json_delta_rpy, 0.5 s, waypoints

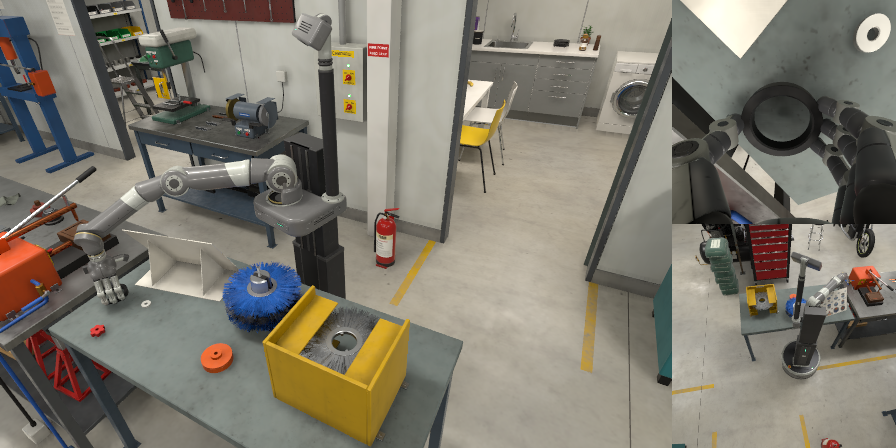R 681 -415 47, 0 0 -100, 36 93 0, 96, tips 0 -63 176, 30 48 178, 0 57 178, -30 48 178. Base. Camera 967 1183 1192, -59 -59 -55, -68 73 -4

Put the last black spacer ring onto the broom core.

{"arm": {"position": {"x": -66.4, "y": 143.1, "z": 123.9}, "rotation": {"roll": -0.1, "pitch": -0.2, "yaw": 17.7}, "grip": 0.53, "thumb": {"thumb_x": 0.0, "thumb_y": 31.1, "thumb_z": -2.7}, "index": {"index_x": 0.0, "index_y": -16.9, "index_z": -2.0}, "middle": {"middle_x": 0.0, "middle_y": -16.9, "middle_z": -0.9}, "ring": {"ring_x": 0.0, "ring_y": -16.8, "ring_z": -2.0}}, "base": {"forward": 0.1, "left": 0.0, "turn_left": 0.0}}
